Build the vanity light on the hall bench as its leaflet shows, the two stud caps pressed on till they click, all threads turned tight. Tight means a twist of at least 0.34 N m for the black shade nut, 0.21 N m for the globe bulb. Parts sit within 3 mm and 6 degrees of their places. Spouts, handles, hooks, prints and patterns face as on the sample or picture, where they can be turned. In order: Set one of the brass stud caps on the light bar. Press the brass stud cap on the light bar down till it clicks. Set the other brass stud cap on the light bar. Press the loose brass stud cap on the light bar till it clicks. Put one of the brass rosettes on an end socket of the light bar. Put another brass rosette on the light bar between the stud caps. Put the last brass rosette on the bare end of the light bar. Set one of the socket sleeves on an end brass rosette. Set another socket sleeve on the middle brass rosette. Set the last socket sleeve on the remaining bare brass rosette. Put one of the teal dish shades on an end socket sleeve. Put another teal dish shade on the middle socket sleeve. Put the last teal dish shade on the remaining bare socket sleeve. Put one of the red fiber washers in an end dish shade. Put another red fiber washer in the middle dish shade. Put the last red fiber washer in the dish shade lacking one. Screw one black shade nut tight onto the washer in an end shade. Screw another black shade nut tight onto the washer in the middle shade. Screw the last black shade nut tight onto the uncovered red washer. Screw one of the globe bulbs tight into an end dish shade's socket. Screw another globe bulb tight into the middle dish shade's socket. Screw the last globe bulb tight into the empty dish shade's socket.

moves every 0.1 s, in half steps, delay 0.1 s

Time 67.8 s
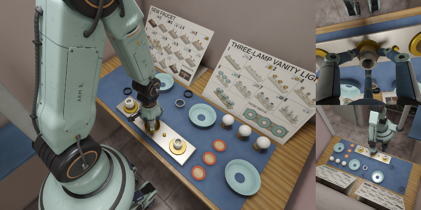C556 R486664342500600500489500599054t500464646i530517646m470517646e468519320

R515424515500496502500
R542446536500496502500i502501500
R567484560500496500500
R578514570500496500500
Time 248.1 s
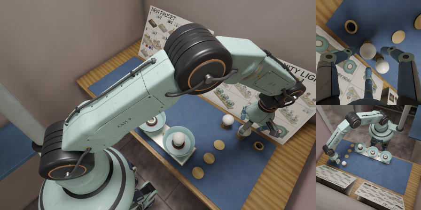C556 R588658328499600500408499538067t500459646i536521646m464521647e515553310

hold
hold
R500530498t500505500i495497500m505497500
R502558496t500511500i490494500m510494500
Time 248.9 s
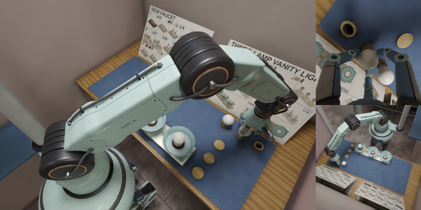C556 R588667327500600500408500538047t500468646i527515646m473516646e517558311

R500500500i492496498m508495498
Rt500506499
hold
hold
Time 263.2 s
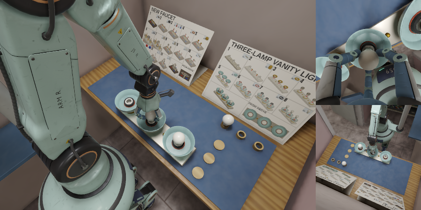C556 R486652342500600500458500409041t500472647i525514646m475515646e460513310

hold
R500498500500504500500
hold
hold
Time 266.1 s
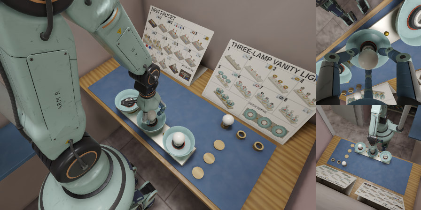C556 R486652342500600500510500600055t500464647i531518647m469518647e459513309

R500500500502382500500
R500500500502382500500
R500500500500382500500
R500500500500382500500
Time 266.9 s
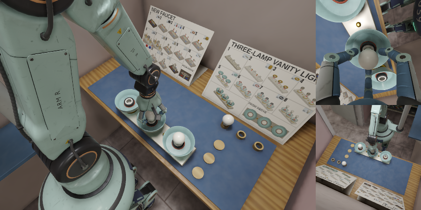C556 R486652342500600500400500496055t500464647i531518647m469518647e459513309

R500500500500496500500
hold
hold
hold
hold
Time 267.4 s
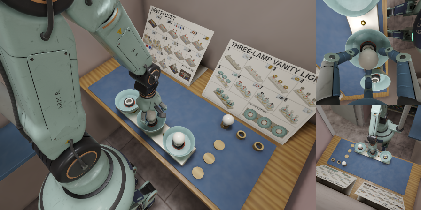C556 R486652342500600500400500491055t500464647i531518647m469518647e459513309

hold
R500502500
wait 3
R500500500500504500500t500505500i495497500m505497500
R500500500500506500500
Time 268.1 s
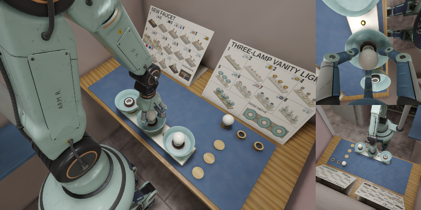C556 R486652342500600500400500492055t500464647i531518647m469518647e459513310

R500500500500510500500t500505500i495497500
R500500500500522500500t500505500i495497500m505497500
R500500500500558500500t500505500i495497500m505497500
R500500500500594500500t500502499i496498499m503498499
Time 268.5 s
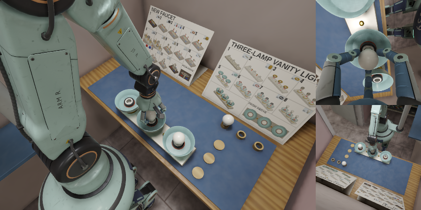C556 R486652342500600500400500506044t500470647i526515647m474515647e459513310

R500500500498614500500t500507497i490495496m508495496
R500500500498618500500t500511495i485492493m514491493
R500500500498618500500t500513495i484492493m515491493
R500498500500618500500
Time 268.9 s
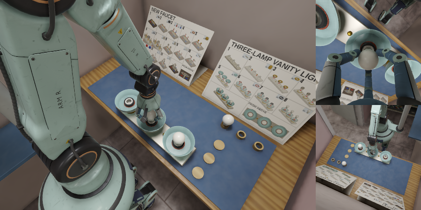C556 R486652342500600500437500578041t500471646i525514647m475514646e460513310

R500498500500618500500
R500498500498618500500
R500498500498616500500
R500498500498618498500
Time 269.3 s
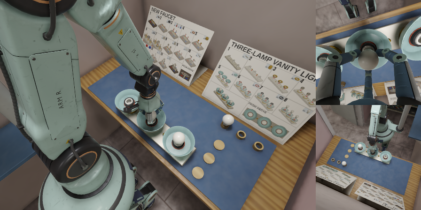C556 R486652342499600500519500598041t500471646i525514647m476514646e460513310

R500498500500618498500
R500498500500618500500
R500498500500616500500
R500498500498616500500
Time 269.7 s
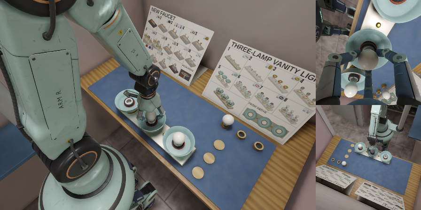C556 R486653342500600500588500548041t500471646i525514646m476514646e460513310

R500498500498616500500
R500498500500618500500
R500498500500618500500
R500498500498618500500
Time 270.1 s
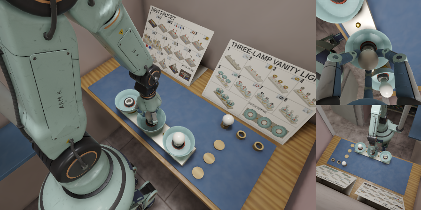C556 R486653341500600500593500463041t500471646i525514646m475514646e460513310

R500498500498618500500
R500498500500616500500
R500498500500616500500
R500498500498616500500
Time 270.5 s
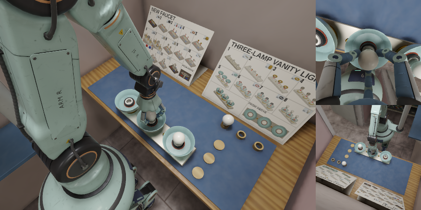C556 R486653341500600501532501405041t500471646i525514646m475514646e460513310

R500498500498616500500
R500498500498608500500
R500496500500568500500
R500496500500526500500
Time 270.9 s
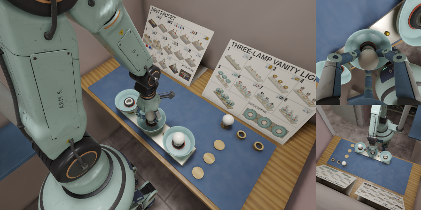C556 R486653342500600500454500411041t500471646i525514646m475514646e460513310

hold
hold
R500498500500500500500
hold
R500496500500498500500t500506498i492496497m507495497
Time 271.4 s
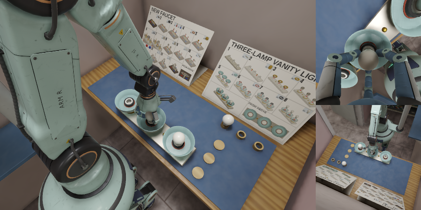C556 R486653342500600500450500414041t500471646i525514646m475514646e460513310

R500496500500496500500t500499500i499500500m500500501
R500498500500470500500t500498500i502501500m498501500
R500498500500424500500t500496500i503502500m497502500
R500498500500392502500t500495500i505502500m496503499
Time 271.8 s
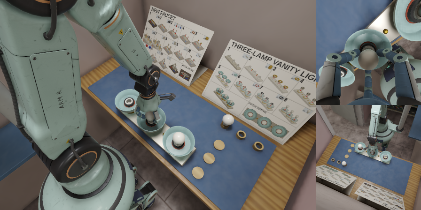C556 R486653342500600500475500403046t500469646i527516647m473515647e460513310

R500500500502382502500t500495500i505502500
R500500500502382500500t500498500i503501500
R500500500502384500500m499501500
R500500500500380500500
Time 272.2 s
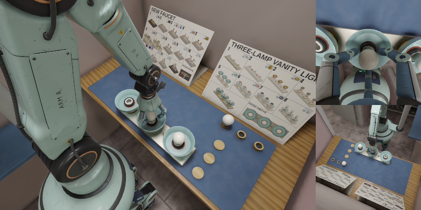C556 R486652342500600500558500419055t500464646i531518647m470518646e460513310

R500500500500382500500
R500500500502382500500
R500500500502382502500
R500500500500382502500
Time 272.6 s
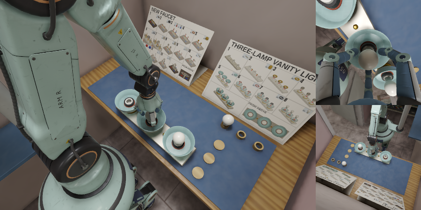C556 R486652342500600500600500493055t500465646i531517647m470518646e460513310

R500500500500380500500
R500500500502382500500
R500500500502382500500
R500500500500382500500
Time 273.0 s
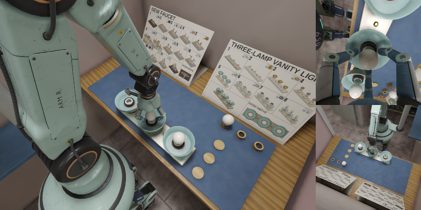C556 R486653342500600500569500573055t500465646i531517647m470518646e460513310

R500500500500380500500
R500500500500380500500
R500500500500384500500
R500500500500384500500
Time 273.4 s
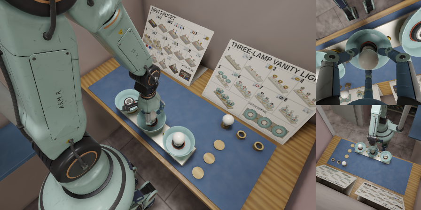C556 R486653342500600500488500599055t500465646i531517647m470518646e460513310

R500500500502380502500
R500500500502380502500
R500500500500382500500
R500500500500382500500
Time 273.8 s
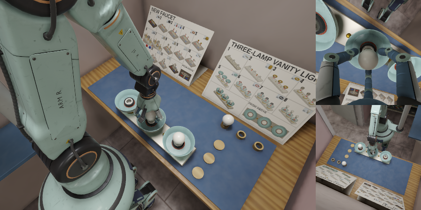C556 R486653341500600500415500553055t500465646i531517647m470518646e460513310

R500500500502382500500
R500500500502408500500
R500500500500456500500
R500500500500488500500
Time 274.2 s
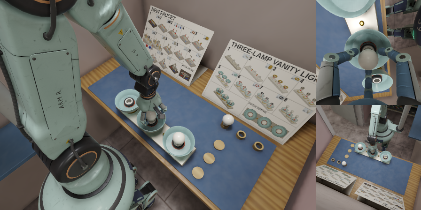C556 R486653341500600500400500492055t500465646i531517647m470518646e460513310

hold
hold
R500500500500504500500t500504500i495498500m503498500
R500500500500508500500
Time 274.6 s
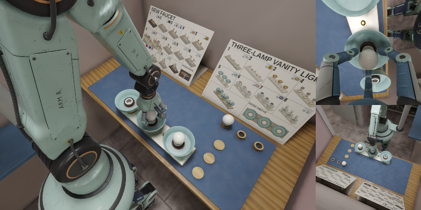C556 R486653342500600500400500492053t500465646i530517647m470518646e460513310

R500500500500510500500t500504500i495497500m503498500
R500500500500520500500t500504500i496497499m503498500
R500500500500558500500t500504500i499499499m503498500
R500500500498596500500t500499500m501499500
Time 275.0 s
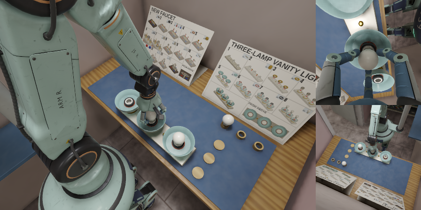C556 R486653342500600500401500515045t500470647i527514647m473516646e460513310

R500500500498614500500t500508497i487494495m510494496
R500500500498618500500t500517493i476488489m521487490
R500500500500616500500t500524490i470484484m528483485
R500498500500616498500
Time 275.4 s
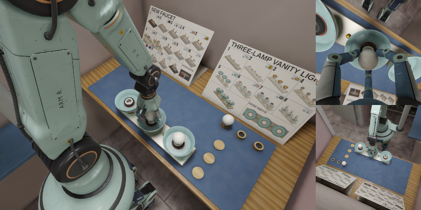C556 R486653342499600500447499585041t500471646i525513646m475515646e460513310

R500498500498616500500
R500498500498618500500t500521491i472485486m525484486
R502498500498618500500t500520491i474486486m525485487
R500498500500618500500t500519492i474486487m524485488
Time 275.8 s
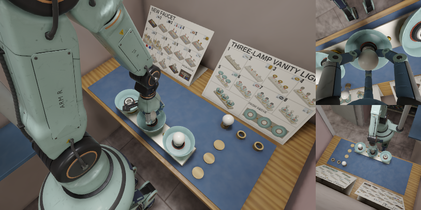C556 R486653342500600500530500595040t500472646i524513646m476515646e460514311

R500498500500618500500m523486488
R500498500498618500500i475487488
R500498500498616500500
R500498500498616500500
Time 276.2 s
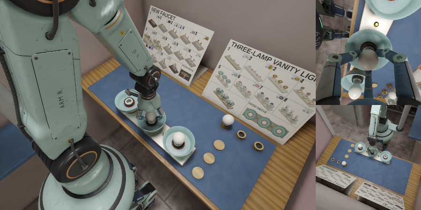C556 R486653342500600500592500538041t500472646i524514646m475515646e460514311

R500498500498618500500
R500498500498616500500
R500498500500594500500
R500496500500572500500
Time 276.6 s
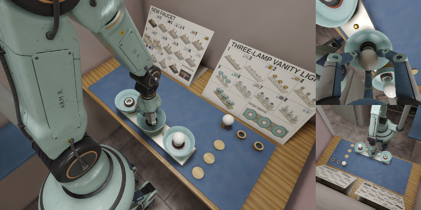C556 R486653342500600500592501460041t500472646i524513646m475515646e460514311

R500496500498560500500
R500498500498558500500
R500498500500560500500i475489488m521484488
R500496500500556500500
